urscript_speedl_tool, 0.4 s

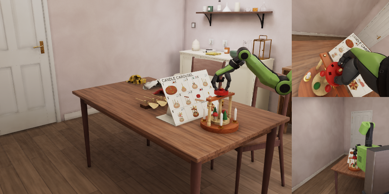R 421 437 1548, 0 100 -1, -94 0 33, 40, tips 15 19 124, 24 74 126, 6 74 125, -10 40 65. Base. Camera 672, -1 30 95, 100 2 0

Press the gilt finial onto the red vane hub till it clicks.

speedl(in_tool([0.000, 0.000, -0.030, 0.00, 0.00, 0.00]), a=5)
rq_move(152)
set_thumb([0.000, 0.002, 0.000])
set_index([0.000, -0.003, -0.002])
set_middle([0.000, -0.003, 0.000])
set_ring([0.000, 0.000, 0.000])
set_base([0.000, 0.000, 0.000])
